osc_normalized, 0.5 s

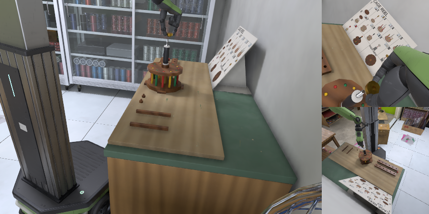R 301 -409 1006, 2 -3 -100, 81 -59 3, 14, tips 15 26 124, 16 66 125, 6 45 63, -10 42 56. Base. Camera -583 -832 1169, 79 39 -48, 47 -88 7

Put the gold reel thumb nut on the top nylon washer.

[0.016, 0.039, -0.001, -0.003, -0.016, 0.018, 1.00, 0.000, 0.000, 0.000, 0.000, 0.000, 0.000, 0.000, 0.000, 0.000, 0.000, 0.000, 0.000, 0.000, 0.000, 0.000]
